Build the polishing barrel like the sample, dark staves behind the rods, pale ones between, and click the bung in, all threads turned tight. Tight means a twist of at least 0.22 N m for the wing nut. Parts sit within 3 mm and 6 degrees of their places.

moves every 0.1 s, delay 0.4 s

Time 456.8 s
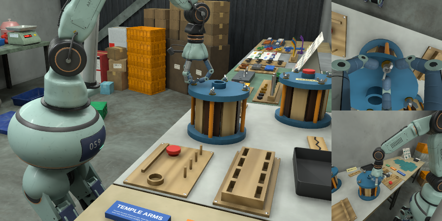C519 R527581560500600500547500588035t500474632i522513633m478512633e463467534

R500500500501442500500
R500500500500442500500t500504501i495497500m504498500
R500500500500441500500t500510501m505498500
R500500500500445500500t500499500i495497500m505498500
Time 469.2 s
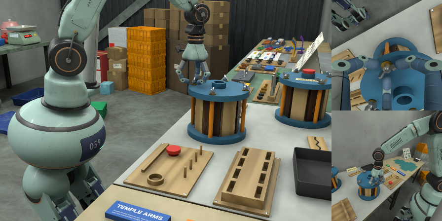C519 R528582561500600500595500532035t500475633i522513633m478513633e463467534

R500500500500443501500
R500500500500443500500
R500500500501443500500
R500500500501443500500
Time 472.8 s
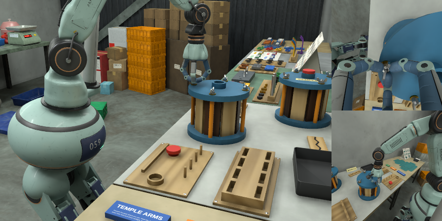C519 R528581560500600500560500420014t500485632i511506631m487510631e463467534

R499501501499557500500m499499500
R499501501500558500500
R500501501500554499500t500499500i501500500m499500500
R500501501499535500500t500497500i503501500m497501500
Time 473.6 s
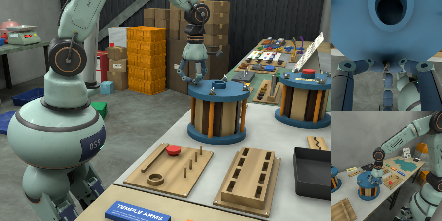C519 R528581560500600500421500438014t500485632i511507631m487511631e463467534

Ri503502501m494500501
Rm502498500
R500500500500497500500
R500501500500478500500
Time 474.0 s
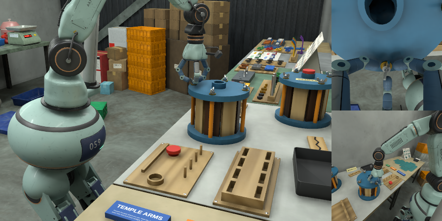C519 R527581561500600500418500443034t500476632i520512632m477514632e463467534

R500501500500456500500
R500501500500446500500m501500500
R500500500501443500500
R500500500501442501500
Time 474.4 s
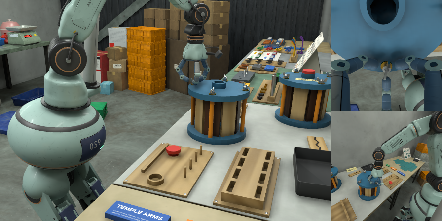C519 R527581561500600500421500438036t500474633i522513632m476513632e463467534

R500500499500443501500
R500500500500443500500i500499500
R500500500501443500500
R500500500501442500500
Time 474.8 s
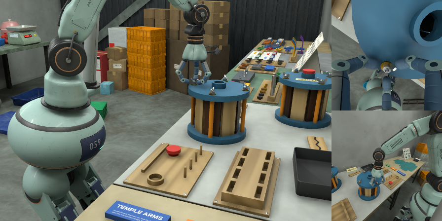C519 R528582561500600500489500401036t500474633i522513633m478513632e463467534

R500500500500442500500
R500500500500443500500
R500500500500443501500
R500500500500443501500
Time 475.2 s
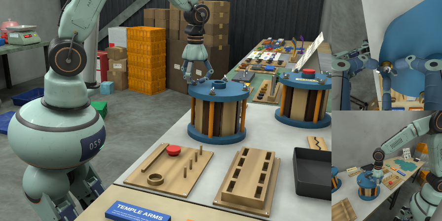C519 R527582560500600500575500434036t500474633i522513633m478513632e463467534

R500500500500443500500
R500500500501442500500
R500500500501443501500
R500500500500444501500
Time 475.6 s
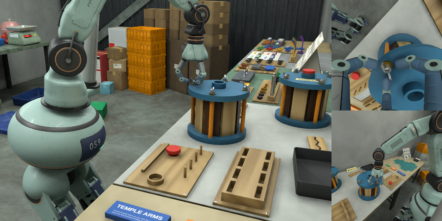C519 R527582560500600500600500503036t500474633i522512633m478513632e463467534

R501500500500443500500
R500500500500443500500
R500500500500442500500
R500500500501442500500
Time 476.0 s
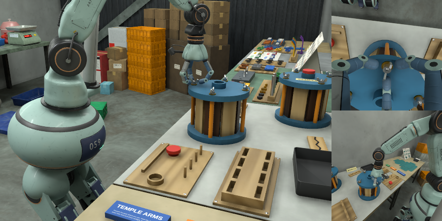C519 R527582560499600500555500584036t500474633i522512633m478513632e463467534

R500500500501442500500
R500500500500444500500
R500500500500444500500t500505500i496498500m504498500
R500500500500443500500m509495500
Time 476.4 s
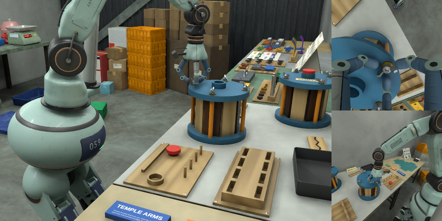C519 R528582560500600500472500596036t500474633i522513633m478513632e463467534

R500500500500446500500t500499500i495498500m504498500
R499500501500464500500t500498499i495498500m504497500
Ri496498500m503498500
R500500500500498500500t500502499i499499499m501499499
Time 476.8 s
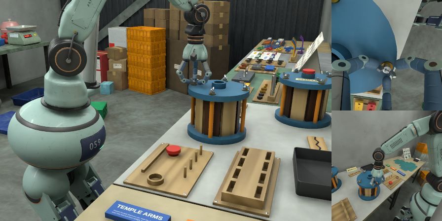C519 R528582560500600500415500552032t500476633i521512633m479512632e463467534

Rt500506498i496498497m505498497
Rt500509497i493496495m508496495
R500500499500503500500t500509496i490494494m511494493
R500500499500522500500
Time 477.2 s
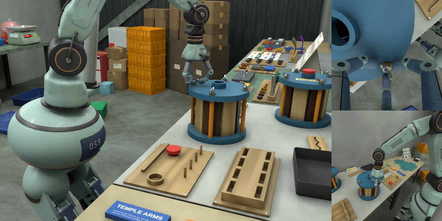C519 R527582561500600500401500512025t500475632i516509633m484509633e463467534

R500500499500544500500t500505498m510495494
R500500499500556500500i492496496
R500500499500559500500
R500500499500560500500
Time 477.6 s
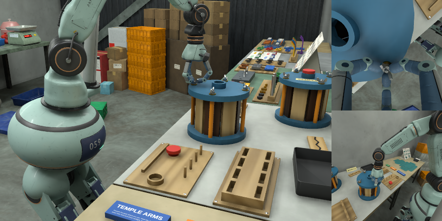C519 R527582561500600500403500525015t500482630i512507630m487507631e463467534

R500500499500560500500
R500500499499560500500
R499500499499559500500
R499500499500559500500
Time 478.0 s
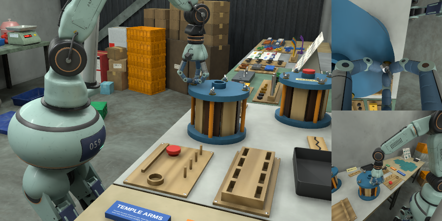C519 R528582561500600500454500589015t500483631i512507630m487507632e463467534

R499500499500560499500
R499500500500559499500t500503498i493496496m508496494
R499500500500560500500
R499500500500559500500
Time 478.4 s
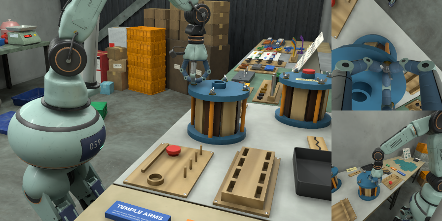C519 R528582561500600500539500592014t500483631i512507630m488507632e463468534

R499500500499560500500i494496496
R499500500499560500500
R500500500500559500500
R500500501500559499500
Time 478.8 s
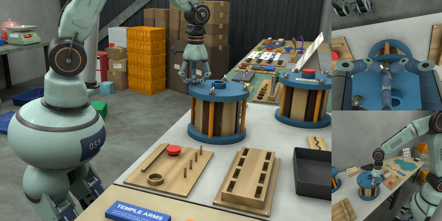C519 R528582560500600500592500540015t500483631i512507630m488507632e463467534

R500500501499558499500
R500499501499558500500
R500499501500559500500t500504498i493496496m509496493
R500499501500559499500t500502499i496498498m505498495
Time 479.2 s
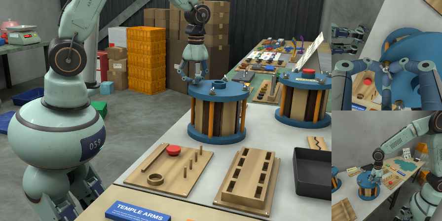C519 R528582560500600501588501453014t500483631i513507630m488507632e463468534

R501499500499555500500t500496501i503502501m497502499
R501499500499536500500t500492502i509505502m491505500
R501500500500515500500t500492503i510506503m490506501
Rt500493502i507505502
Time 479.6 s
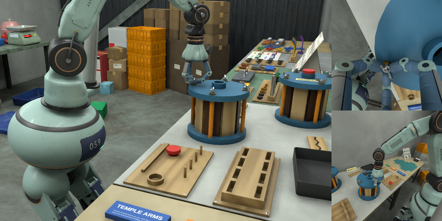C519 R527582560500600501510500401015t500483631i513507630m488507632e463467534

Rt500497501i503502501
R500500500500497500500t500500499i501501500m499501500
R500500500500478500500
R500500500500456500500
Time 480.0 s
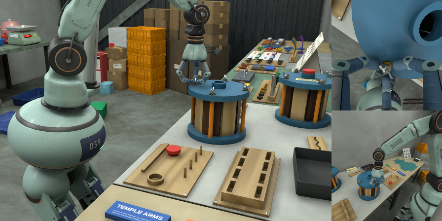C519 R528582560500600500478500402034t500474633i521512633m479512632e463467534

R500500500500445500500
R500501500500443500500
R500501500500442501500
R500500500500442501500
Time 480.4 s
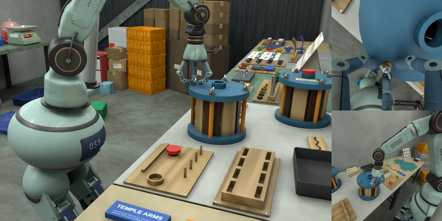C519 R528582560500600500500500400035t500474632i522513633m478513633e463467534

R500500500501442500500
R500500500501443500500
R500500500500442501500
R500500500500442501500
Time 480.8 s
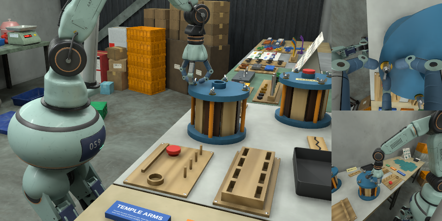C519 R528582560500600500576500435035t500474632i522513633m478513633e463468534

R500500500501442500500
R500500500501442500500
R500500500500442500500
R500500500500442500500
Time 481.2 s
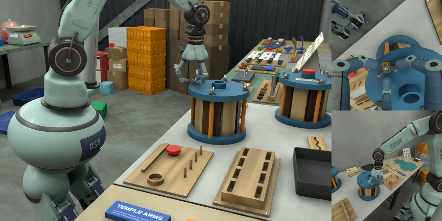C519 R528582560500600500597500526036t500474632i522513633m478513633e463468534

R500500500500442500500
R500500500500442500500
R500500500500442501500
R500500500500442501500
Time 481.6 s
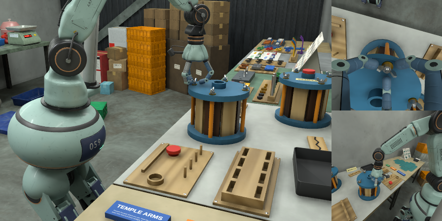C519 R528582560500600500553500585036t500474632i522513633m478513633e463468534

R500500500501443500500
R500500500501445500500t500505500i496497500
R500500500500464500500
R500500500500486500500t500505500i496497500
